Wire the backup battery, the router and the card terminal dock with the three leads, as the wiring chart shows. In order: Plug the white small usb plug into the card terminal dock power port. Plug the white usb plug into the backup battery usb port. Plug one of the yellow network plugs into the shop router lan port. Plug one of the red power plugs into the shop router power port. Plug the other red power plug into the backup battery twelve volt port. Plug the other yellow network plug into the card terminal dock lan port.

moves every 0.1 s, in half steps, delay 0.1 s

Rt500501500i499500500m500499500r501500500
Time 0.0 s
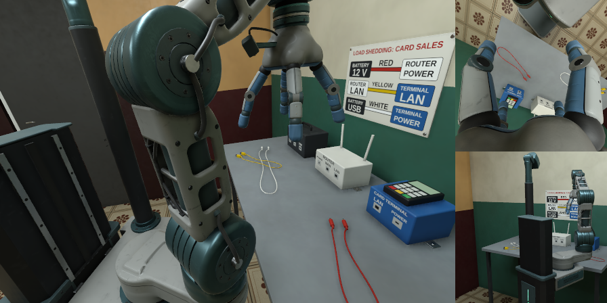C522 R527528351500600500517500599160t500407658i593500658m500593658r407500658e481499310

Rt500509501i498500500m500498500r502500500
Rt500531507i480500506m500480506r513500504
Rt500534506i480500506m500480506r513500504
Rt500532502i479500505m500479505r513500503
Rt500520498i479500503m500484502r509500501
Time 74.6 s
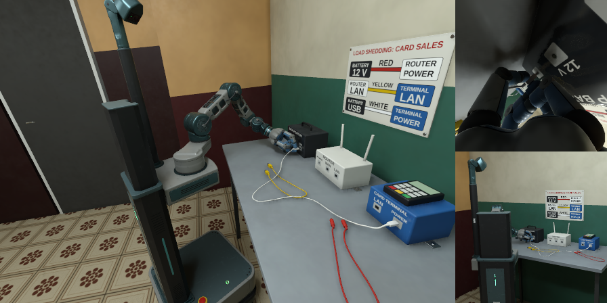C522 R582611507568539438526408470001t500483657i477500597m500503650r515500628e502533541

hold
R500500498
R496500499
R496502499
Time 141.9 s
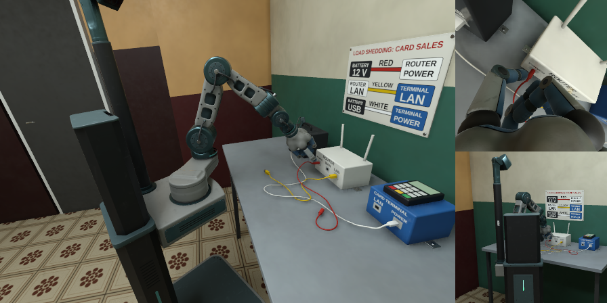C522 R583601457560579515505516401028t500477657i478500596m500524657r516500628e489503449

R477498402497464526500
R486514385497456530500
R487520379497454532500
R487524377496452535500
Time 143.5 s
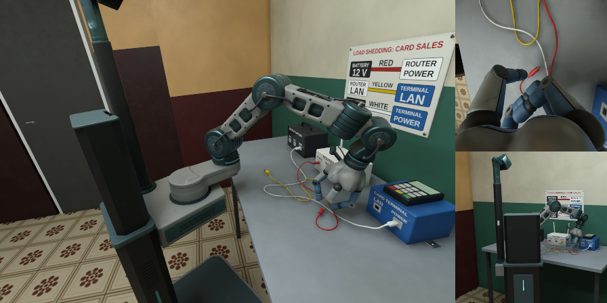C522 R569609386473593524570536439028t500477657i478500596m500524657r516500628e530521404

Rt500497499m500498500
Rm500497500
Rt500497499
Rt500495500m500496499
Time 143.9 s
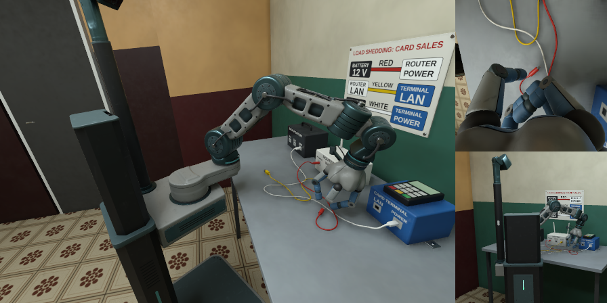C522 R569609386473593524570536439028t500475657i478500596m500523657r516500628e530521405

Rt500494501m500496499
Rt500494501m500496499
Rm500496499
Rm500496499
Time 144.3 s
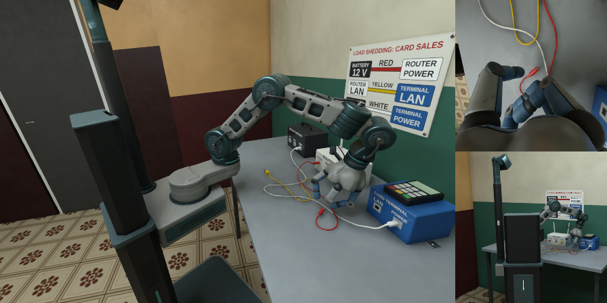C522 R569609386473593524570536439030t500468657i478500596m500518656r516500628e530521405

Rm500496499
Rm500496499
Rm500496499
Rm500496498
Rm500496498
Rm500496498
hold
Rm500497499
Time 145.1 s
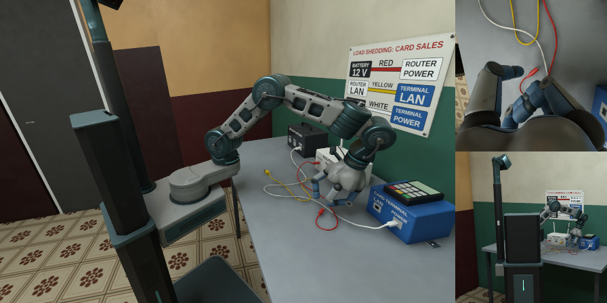C522 R569609386473593524570536439022t500468657i478500596m500509653r516500628e530521405

Rm500497499
Rm500497499
Rm500497499
Rm500497499
Rm500497499
Rm500497498
Rm500496498
hold
Rm500497499
Rm500497499
R500502500m500497499
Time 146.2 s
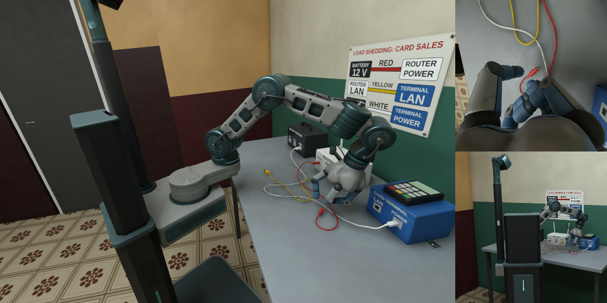C522 R569609386473593524570536439013t500468657i478500596m500500649r516500628e530521405

R500514500
R500528500
R500544502
R500552502500502500500
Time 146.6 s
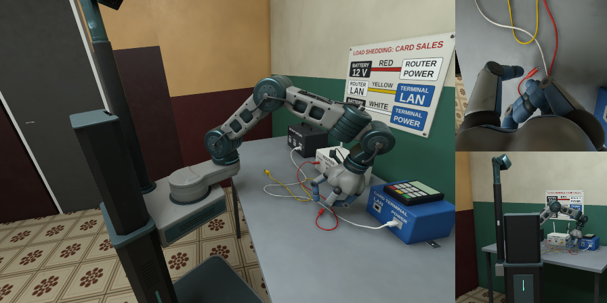C522 R569613386473593524570536439012t500468657i478500596m500499649r516500628e531522404

R500546502
R498532500
R500520500
R500512500
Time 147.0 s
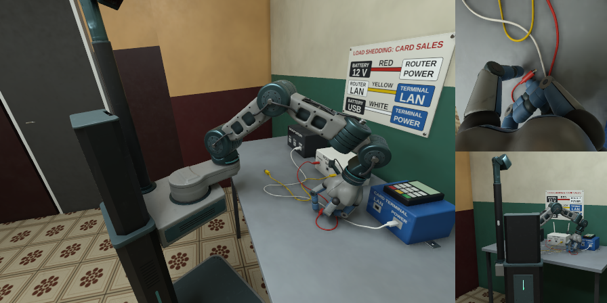C522 R569622386473593524570537438012t500468657i478500596m500499649r516500628e533526403

hold
hold
hold
Rt500503501m500499499
hold
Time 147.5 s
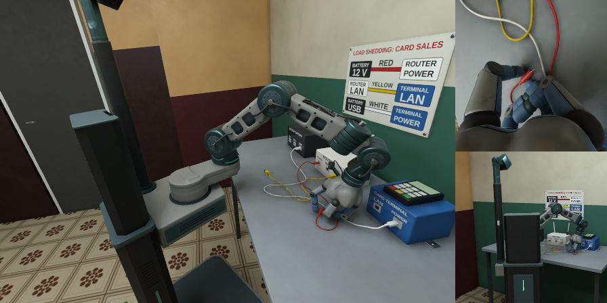C522 R569623386473593524570536438011t500468657i478500596m500498649r516500628e534526403

Rt500503501
Rt500504500
Rt500505500
Rt500505500
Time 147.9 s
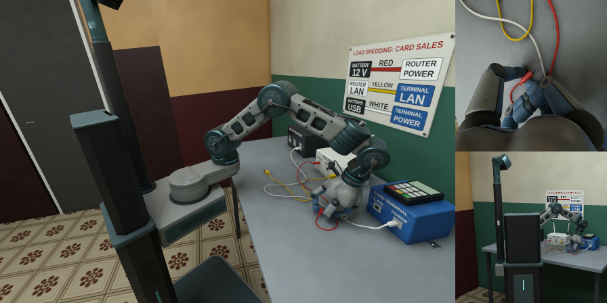C522 R569623386473593524570536438008t500472659i478500596m500498649r516500628e534526403

Rt500505499
Rt500507498m500498499
Rt500508497
Rt500509496m500496498
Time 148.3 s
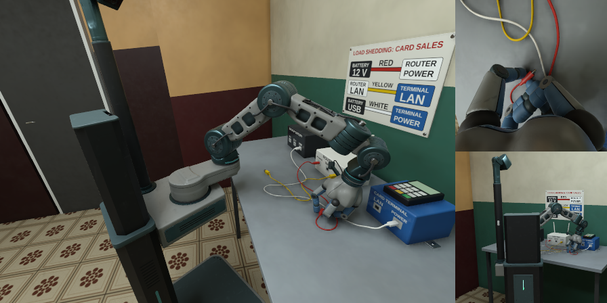C522 R569623386473593524570536438006t500474659i478500596m500499649r516500628e534526403

Rt500509496
Rm500495497
hold
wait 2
R500500500
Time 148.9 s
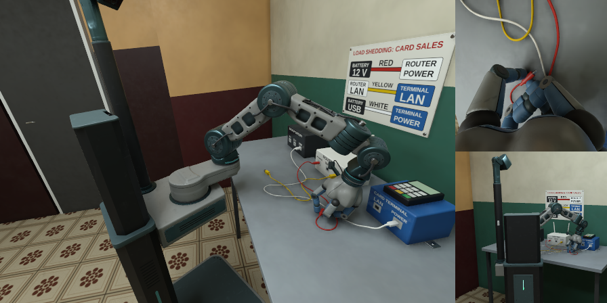C522 R569623386473593524570536438004t500475658i478500596m500499649r516500628e534526403

R500498500
hold
R500498500
R500498500
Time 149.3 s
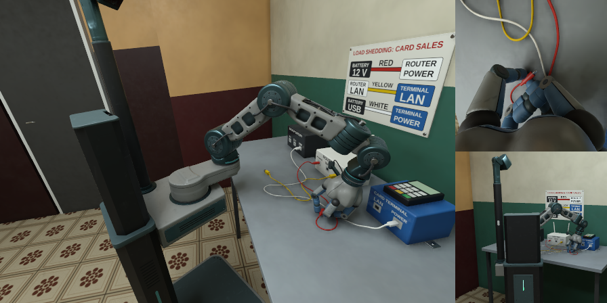C522 R569622386473593524570536438005t500476658i478500596m500500650r516500628e534526403

R500496500
R500494500
R500490500
R500486500
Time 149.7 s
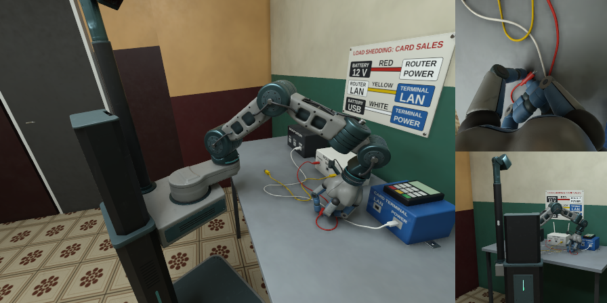C522 R569621386473593524570536438005t500476658i478500596m500500650r516500628e533526403

R500478500
R500472500
R500470500
R500470500
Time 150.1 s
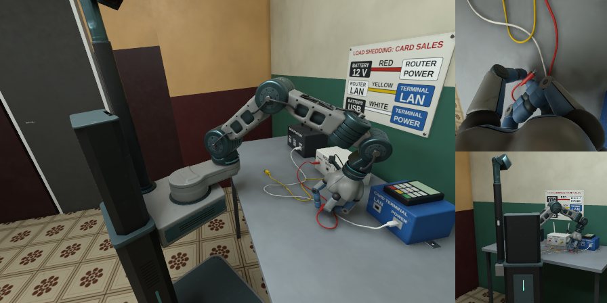C522 R569616386473593524570536438005t500476658i478500596m500500650r516500628e532524404

R500478500
R500490500
hold
hold
R501484512498504498500
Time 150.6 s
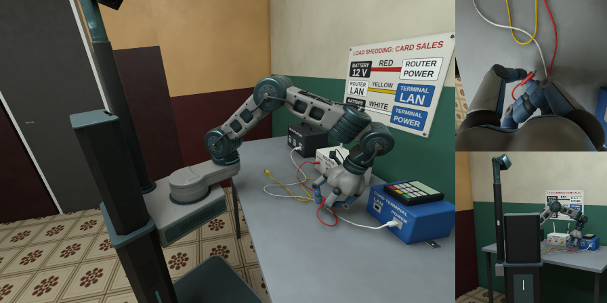C522 R569613386473593524570536438005t500476658i478500596m500500650r516500628e531522404

R505466528495508494500
R509444549495510490500
R511428561493512489500
R513420567493514487500
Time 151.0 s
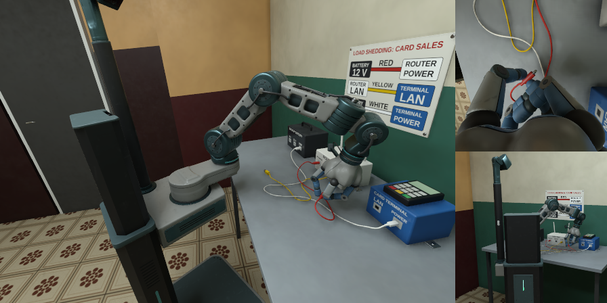C522 R571606392478595523568532434005t500476658i478500596m500500650r516500628e527517409

R512418571493516487500
R512420573493518487500
R510428575490518485500
R503448586490518483500
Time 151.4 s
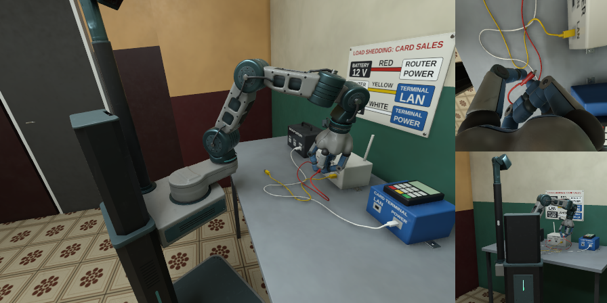C522 R574589406490598518563520425005t500476658i478500596m500500650r516500628e517508420

R494470597490522481500
R489488604488524481500
R491498606486524479500
R506504598488522481500
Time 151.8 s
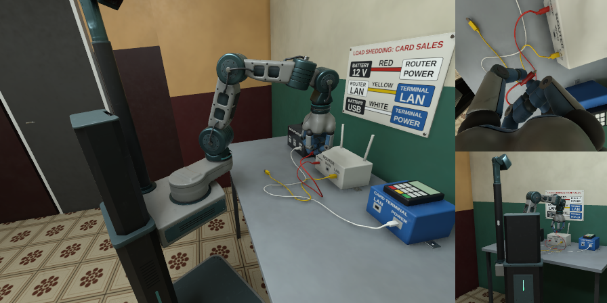C522 R574582426505599510552506415005t500476658i478500596m500500650r516500628e502503436

R523510586488518483500
R542518574490516485500
R554522569491514487500
R559522566493512487500
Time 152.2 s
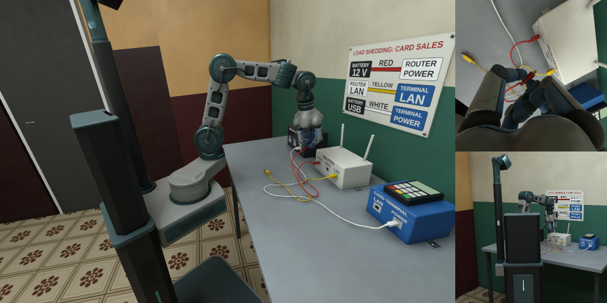C522 R578584444518598501539493408005t500476658i478500596m500500650r516500628e496502447

R561524566493512487500e539530542
R559524566493512489500
R557522566493512489500
R550520553493512489500
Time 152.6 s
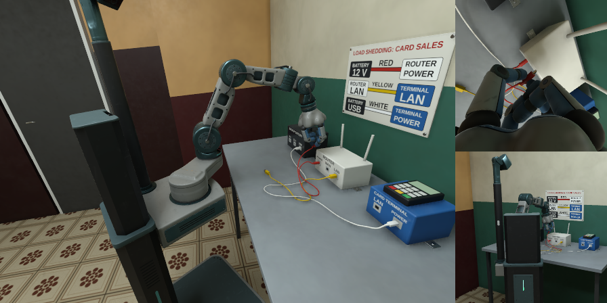C522 R591589458526596493529486405005t500476658i478500596m500500650r516500628e505508455

R538516540495508490500
R521508524497504494500
hold
hold
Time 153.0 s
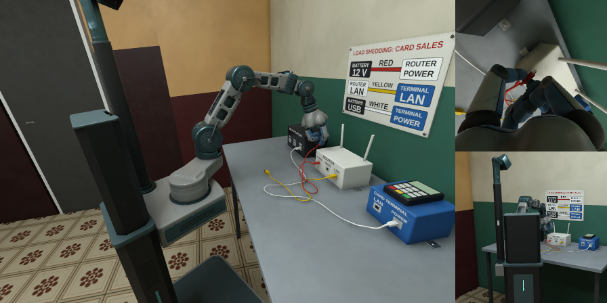C522 R599592467530595488522481404005t500476658i478500596m500500650r516500628e511513461

hold
hold
R500506500
R500512500
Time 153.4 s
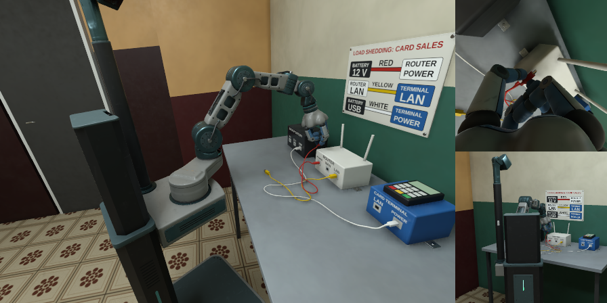C522 R599592467531594488522481404005t500476658i478500596m500500650r516500628e511513461

R500516500500500498500
R500516498500498498500
R500514498500496496500
R500512498501496492500
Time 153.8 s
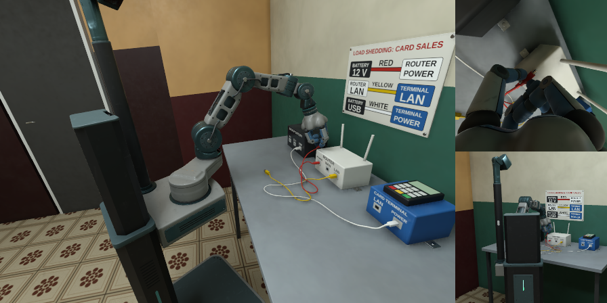C522 R599595467532594488522480404005t500476658i478500596m500500650r516500628e511513461

R498510498501494488500
R498510498501492486500t500502500
R498510498502488482500t500503500m500495497
R496510498503484475500t500504500
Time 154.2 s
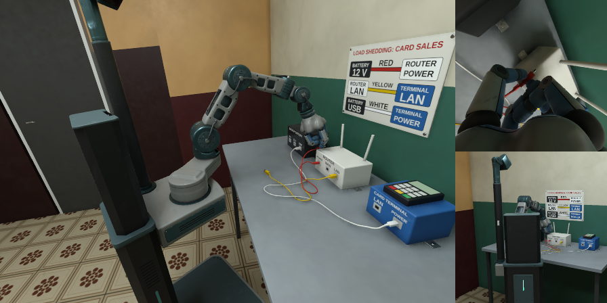C522 R599596466538592490524479405004t500476658i478500596m500500650r516500628e507512461

R496510498503482472500t500506499
R494512499503482470500t500508497
R494512499503482470500
R496512498503482472500
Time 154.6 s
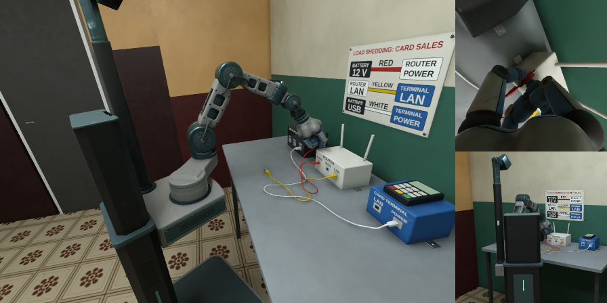C522 R599596466558581498531476408005t500476659i478500596m500499649r516500628e499508459

R496512498503484474500
R496512498504486477500
R496510500501490486500
R498510500
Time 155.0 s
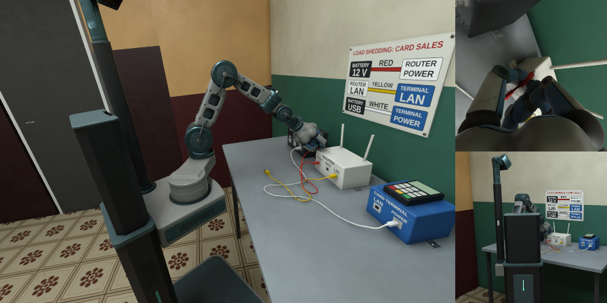C522 R599596466573568507536471411005t500477658i478500596m500501650r516500628e495507456

hold
hold
hold
Rt500502498i499500502
Rt500503498
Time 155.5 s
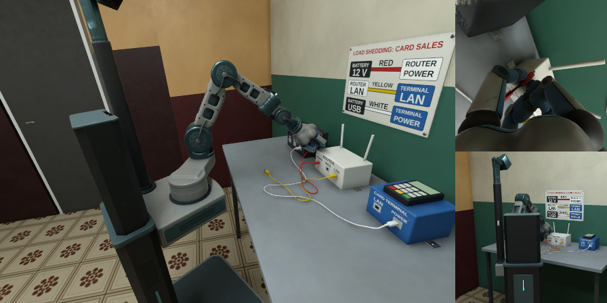C522 R599596466575566509537470412005t500477658i478500596m500501651r516500628e495507455

Rt500504497
Rt500507497
Rt500508497
Rt500510497
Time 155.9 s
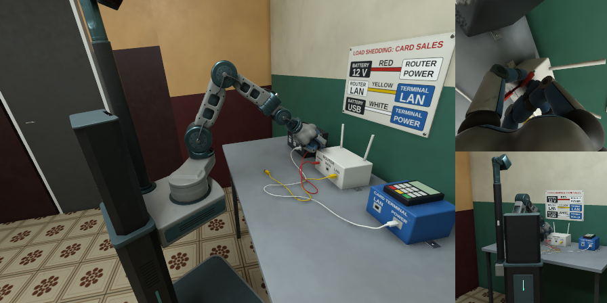C522 R599597466575566509537470412006t500476657i478500596m500501650r516500628e495507455

hold
Rt500517497
Rt500520495
Rt500520494
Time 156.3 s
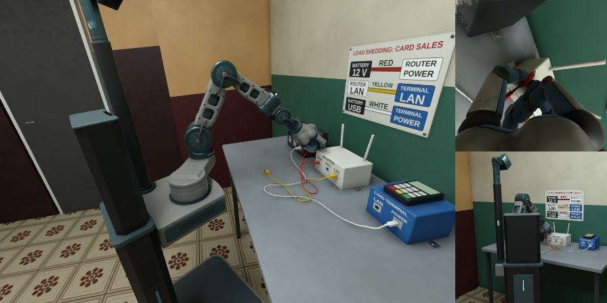C522 R599597466574566509537470412005t500479659i478500596m500503652r516500628e495507455

Rt500523490
Rm500488493
Rt500520490
Rm500485491
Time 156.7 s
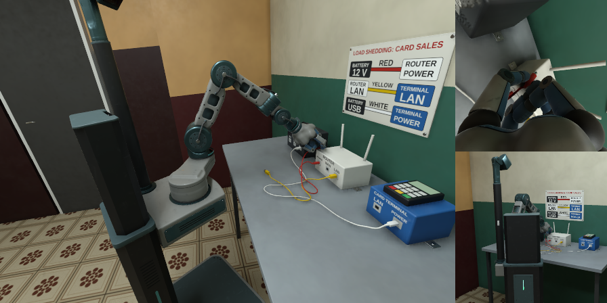C522 R598597467574566509537470412005t500484659i478500596m500507654r516500628e495507456

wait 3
R504502496
R502496498
R498488498
R492482499
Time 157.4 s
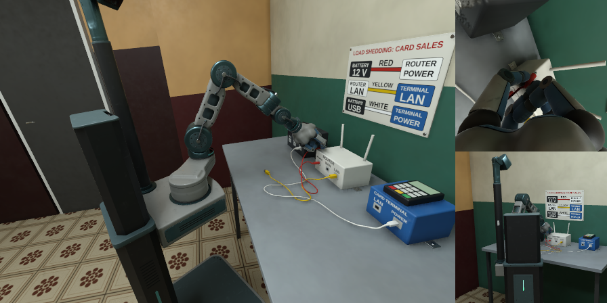C522 R598596467574567509537470412005t500484660i478500596m500507654r516500628e495507456

R474484499
R456492499
R443498492
R438500489
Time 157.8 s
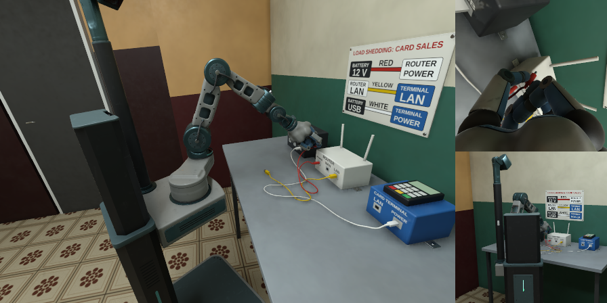C522 R592593466574567509537470412005t500484659i478500596m500508654r516500628e489505455

R449502489
R461502494
R479502496
hold
